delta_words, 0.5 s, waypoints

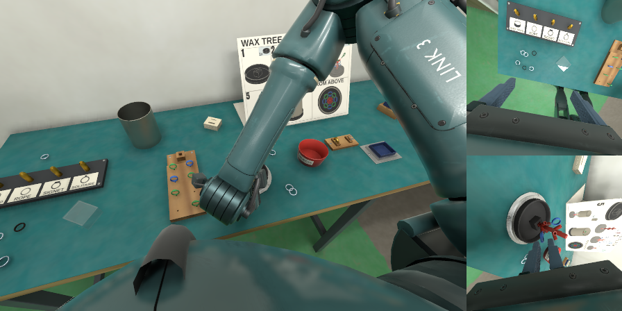R 50 398 300, 30 63 72, -18 -70 69, 16. L -457 194 172, 0 100 0, 97 0 26, 110. Base. Head -15 48. Camera 483, 0 75 66, 100 0 0

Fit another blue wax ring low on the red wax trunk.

R left 81 up 13 away 31 tipnear 23 ccw 5 tipleft 7 B500500500
